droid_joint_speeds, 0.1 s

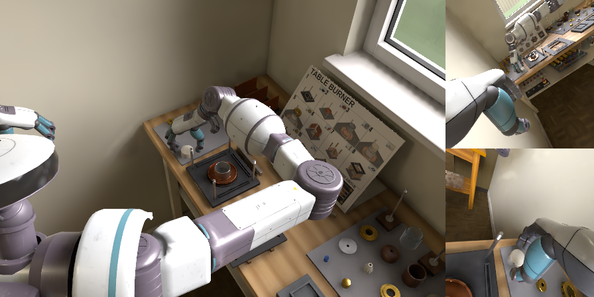R joints 94 58 -75 97 107 -62 -54, 695 -241 45, 0 0 -100, 12 99 0, 58, tips 22 19 153, 34 97 154, 9 98 154. L joints 66 47 -15 137 85 -98 5, 501 170 257, 1 0 -100, -49 87 0, 58, tips 21 -19 153, 30 -97 154, 6 -97 155. Torso joints 453. Base. Camera -247 -382 1100, 66 1 -75, 1 -100 0

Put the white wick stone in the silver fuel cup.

[-0.01, 0.00, 0.00, 0.00, 0.00, 0.01, 0.00, 0.51, 0.000, 0.000, 0.000, 0.000, 0.000, 0.000, 0.000, 0.000, 0.000, 0.00, 0.00, 0.00, 0.01, 0.00, 0.00, 0.01, 0.51, 0.000, 0.000, 0.000, 0.000, 0.000, 0.000, 0.000, 0.000, 0.000, 0.000, 0.000, 0.000, 0.00]
